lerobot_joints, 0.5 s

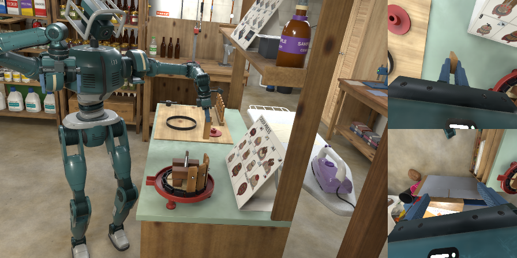R joints 133 54 -100 108 -58 106 -109, 372 -239 409, 0 0 -100, 26 97 0, 110. L joints 58 81 -54 111 -106 95 87, 406 448 197, 12 20 -97, 87 -50 0, 11. Torso joints 439. Base. Camera 1565 -489 798, -73 54 -41, 56 82 9
{"right_j1.pos": 132.7, "right_j2.pos": 53.5, "right_j3.pos": -100.1, "right_j4.pos": 107.7, "right_j5.pos": -58.3, "right_j6.pos": 105.7, "right_j7.pos": -108.8, "right_grip.pos": 100, "left_j1.pos": 57.8, "left_j2.pos": 81.1, "left_j3.pos": -53.6, "left_j4.pos": 111.5, "left_j5.pos": -106.2, "left_j6.pos": 95.3, "left_j7.pos": 87.5, "left_grip.pos": 10, "t1.pos": 438.8, "forward.pos": 0.0, "left.pos": 0.0, "turn_left.pos": 0.0}

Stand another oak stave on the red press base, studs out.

{"right_j1.pos": 132.6, "right_j2.pos": 53.7, "right_j3.pos": -100.1, "right_j4.pos": 107.8, "right_j5.pos": -58.3, "right_j6.pos": 105.6, "right_j7.pos": -108.8, "right_grip.pos": 100, "left_j1.pos": 68.1, "left_j2.pos": 54.7, "left_j3.pos": -58.5, "left_j4.pos": 93.6, "left_j5.pos": -114.9, "left_j6.pos": 99.0, "left_j7.pos": 69.5, "left_grip.pos": 0, "t1.pos": 439.6, "forward.pos": 0.2, "left.pos": -0.2, "turn_left.pos": 0.0}
